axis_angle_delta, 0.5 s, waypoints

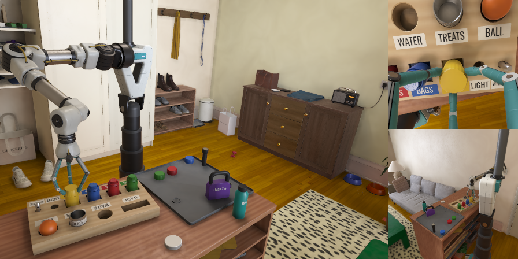R 338 -587 104, 0 0 -100, -82 -57 0, 46, tips 0 -29 198, 25 15 199, -26 15 199. Base. Camera 1262 -1061 738, -56 75 -35, 78 62 8

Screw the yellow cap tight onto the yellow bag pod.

position: 0.1 0.1 0.4; rotation: 0.01 0.01 1.00 15.2; gripper: 5.3; thumb: 0.0 -0.3 0.0; index: 0.4 0.2 0.0; middle: -0.4 0.2 0.0
base: 0.0 0.0 0.0
